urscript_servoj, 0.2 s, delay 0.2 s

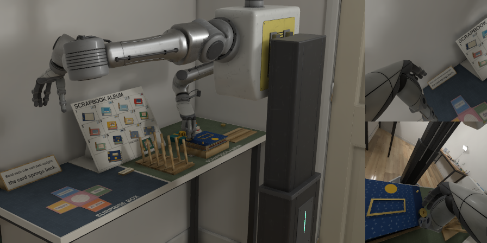R joints 48 52 -70 96 104 -75 -99, 490 -232 84, 1 1 -100, -79 62 0, 31, tips 15 27 134, 25 74 136, 6 74 135, -11 43 71. L joints 26 87 -36 126 51 -58 57, 574 419 339, 0 0 -100, -100 0 0, 104, tips 9 10 133, 25 -112 135, 6 -113 135, -11 -113 131. Torso joints 889. Base. Camera -759 1417 766, 59 -76 -29, -79 -62 0
servoj([0.8306, 0.9068, -1.2163, 1.6801, 1.8121, -1.3003, -1.7229]) # right
rq_move(180) # right
set_thumb([0.015, 0.027, 0.134]) # right
set_index([0.025, 0.074, 0.136]) # right
set_middle([0.006, 0.074, 0.135]) # right
set_ring([-0.011, 0.043, 0.071]) # right
servoj([0.4526, 1.5139, -0.6341, 2.2075, 0.8867, -1.0084, 0.9964]) # left
rq_move(0) # left
set_thumb([0.009, 0.010, 0.133]) # left
set_index([0.025, -0.112, 0.135]) # left
set_middle([0.006, -0.113, 0.135]) # left
set_ring([-0.011, -0.113, 0.131]) # left
set_torso([0.889])
set_base([0.000, 0.000, 0.0000])

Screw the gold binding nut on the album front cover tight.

servoj([0.9768, 0.7391, -1.4137, 1.6532, 1.6287, -1.6615, -2.3199]) # right
rq_move(198) # right
set_thumb([0.016, 0.031, 0.134]) # right
set_index([0.025, 0.069, 0.136]) # right
set_middle([0.006, 0.070, 0.135]) # right
set_ring([-0.011, 0.044, 0.071]) # right
servoj([0.4508, 1.5156, -0.6331, 2.2090, 0.8868, -1.0065, 0.9976]) # left
set_base([0.000, 0.000, 0.0004])
